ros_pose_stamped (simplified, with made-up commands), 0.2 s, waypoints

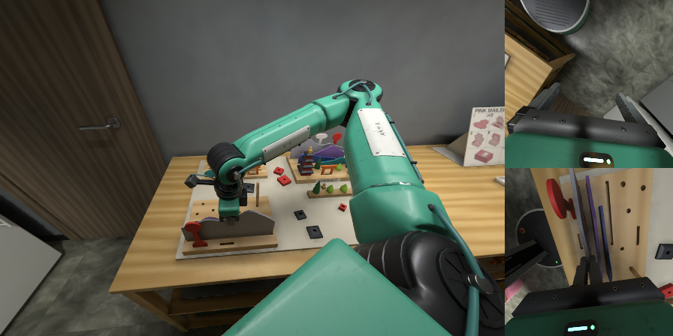R 397 -160 136, 2 3 -100, 87 -49 0, 6. L 432 364 255, 0 0 -100, 0 100 0, 110. Base. Head -34 39. Camera 125 -48 565, 64 -44 -63, -57 -82 0
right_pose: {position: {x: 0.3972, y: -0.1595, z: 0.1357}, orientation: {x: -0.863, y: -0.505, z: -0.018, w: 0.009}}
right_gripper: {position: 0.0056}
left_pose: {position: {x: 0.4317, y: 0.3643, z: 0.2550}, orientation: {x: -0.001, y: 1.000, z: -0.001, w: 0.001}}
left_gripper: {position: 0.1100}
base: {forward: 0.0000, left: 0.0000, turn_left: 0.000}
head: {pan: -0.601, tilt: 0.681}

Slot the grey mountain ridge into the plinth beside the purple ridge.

right_pose: {position: {x: 0.3960, y: -0.1622, z: 0.1340}, orientation: {x: -0.863, y: -0.505, z: -0.018, w: 0.009}}
right_gripper: {position: 0.0000}
left_pose: {position: {x: 0.4315, y: 0.3642, z: 0.2551}, orientation: {x: -0.001, y: 1.000, z: -0.001, w: 0.001}}
base: {forward: -0.0002, left: -0.0001, turn_left: 0.000}
